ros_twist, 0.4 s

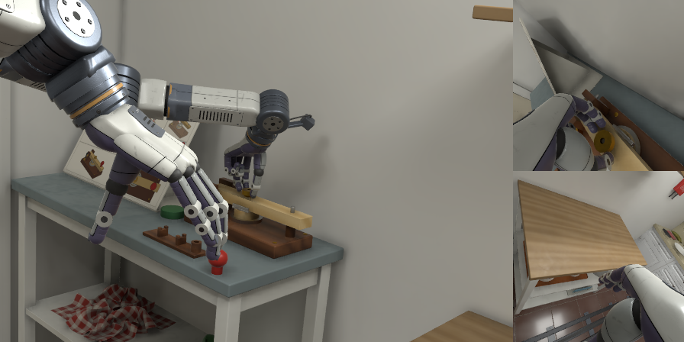R 488 -281 1161, 0 0 -100, 100 0 0, 96, tips 15 -12 123, 21 106 124, 4 106 125, -13 107 122, -28 104 102. L 596 574 982, 0 0 -100, 47 -89 0, 35, tips 15 -22 124, 24 -72 125, 6 -72 125, -10 -40 66, -21 -39 60. Base. Camera 562 -963 1409, 3 97 -24, 100 -1 8

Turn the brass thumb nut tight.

right_twist: {linear: {x: 0.000, y: 0.000, z: 0.000}, angular: {x: 0.00, y: 0.00, z: 0.00}}
right_gripper: {position: 0.096}
right_thumb: {thumb_x: 0.000, thumb_y: 0.000, thumb_z: 0.000}
right_index: {index_x: 0.000, index_y: 0.000, index_z: 0.000}
right_middle: {middle_x: 0.000, middle_y: 0.000, middle_z: 0.000}
right_ring: {ring_x: 0.000, ring_y: 0.000, ring_z: 0.000}
right_little: {little_x: 0.000, little_y: 0.000, little_z: 0.000}
left_twist: {linear: {x: 0.001, y: 0.000, z: -0.003}, angular: {x: -0.01, y: 0.01, z: -0.35}}
left_gripper: {position: 0.026}
left_thumb: {thumb_x: 0.002, thumb_y: -0.022, thumb_z: -0.003}
left_index: {index_x: -0.002, index_y: 0.008, index_z: -0.001}
left_middle: {middle_x: 0.000, middle_y: 0.008, middle_z: -0.001}
left_ring: {ring_x: 0.000, ring_y: 0.000, ring_z: 0.000}
left_little: {little_x: -0.001, little_y: 0.000, little_z: -0.003}
cmd_vel: {linear: {x: 0.000, y: 0.000}, angular: {z: 0.000}}
